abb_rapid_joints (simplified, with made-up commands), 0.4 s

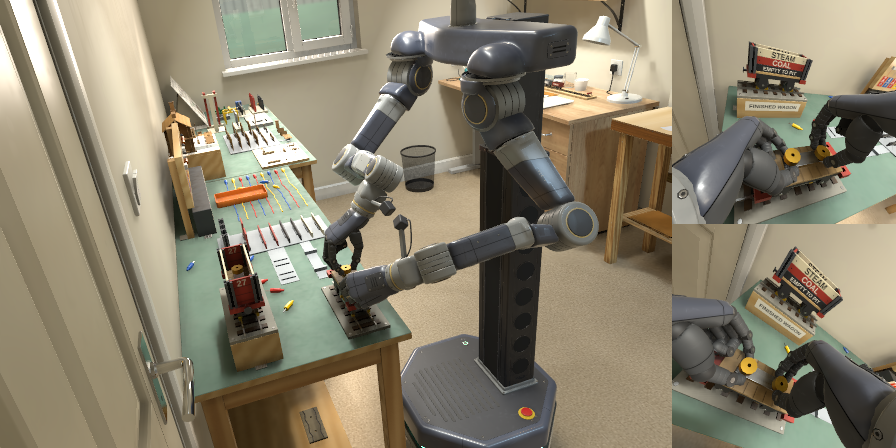R joints -20 49 -64 78 6 -97 82, 425 149 97, 1 0 -100, 100 -7 1, 17, tips 15 31 124, 24 62 125, 6 62 126, -10 43 56, -22 42 51. L joints 107 37 -103 96 90 -52 -6, 428 216 81, 2 -78 -63, -100 -1 -2, 9, tips 20 -28 124, 18 -62 124, 6 -43 72, -10 -41 64, -22 -39 58. Torso joints 615. Base. Camera 692 1175 719, -22 -87 -43, -95 29 -11
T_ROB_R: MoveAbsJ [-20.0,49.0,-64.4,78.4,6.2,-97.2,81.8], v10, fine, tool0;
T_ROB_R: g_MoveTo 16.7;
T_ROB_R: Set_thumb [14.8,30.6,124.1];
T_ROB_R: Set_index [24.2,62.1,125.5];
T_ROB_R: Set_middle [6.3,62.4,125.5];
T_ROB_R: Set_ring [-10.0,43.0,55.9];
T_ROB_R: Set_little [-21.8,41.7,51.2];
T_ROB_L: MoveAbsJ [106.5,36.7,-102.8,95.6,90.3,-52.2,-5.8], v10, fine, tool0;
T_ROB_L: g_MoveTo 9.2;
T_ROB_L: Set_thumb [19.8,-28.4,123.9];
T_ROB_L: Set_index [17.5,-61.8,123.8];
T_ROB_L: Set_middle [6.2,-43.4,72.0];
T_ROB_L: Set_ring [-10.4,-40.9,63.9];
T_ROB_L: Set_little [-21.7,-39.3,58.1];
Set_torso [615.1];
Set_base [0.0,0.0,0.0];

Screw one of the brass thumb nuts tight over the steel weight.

T_ROB_R: MoveAbsJ [-9.3,48.1,-69.7,85.6,13.0,-84.0,61.3], v150, fine, tool0;
T_ROB_R: g_MoveTo 21.9;
T_ROB_R: Set_thumb [14.3,26.9,124.3];
T_ROB_R: Set_index [24.6,65.6,125.3];
T_ROB_R: Set_middle [5.7,65.5,125.4];
T_ROB_R: Set_ring [-10.1,43.3,55.6];
T_ROB_R: Set_little [-21.2,40.8,52.0];
T_ROB_L: MoveAbsJ [106.1,36.6,-103.4,94.7,88.9,-52.0,-5.6], v30, fine, tool0;
T_ROB_L: g_MoveTo 13.8;
T_ROB_L: Set_thumb [14.8,-26.1,124.4];
T_ROB_L: Set_index [14.8,-67.0,125.4];
T_ROB_L: Set_middle [6.2,-43.4,72.2];
T_ROB_L: Set_little [-21.4,-39.3,58.2];
Set_torso [612.7];
Set_base [0.0,-0.2,0.0];
